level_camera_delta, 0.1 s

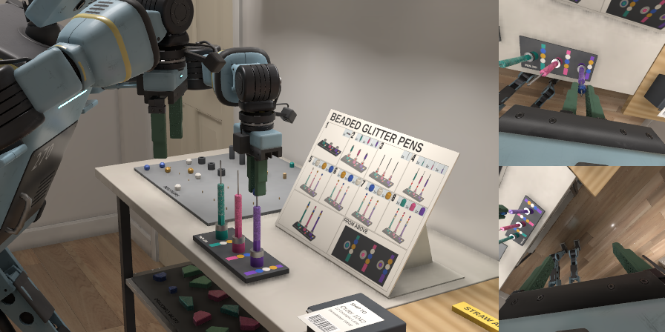R -132 321 1177, 0 100 0, -11 0 -99, 110. L 14 474 1387, 0 100 0, 48 0 -88, 15. Base. Camera 1454, 0 30 96, 100 0 0

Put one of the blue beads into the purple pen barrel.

R500500500 L500519500500500500497
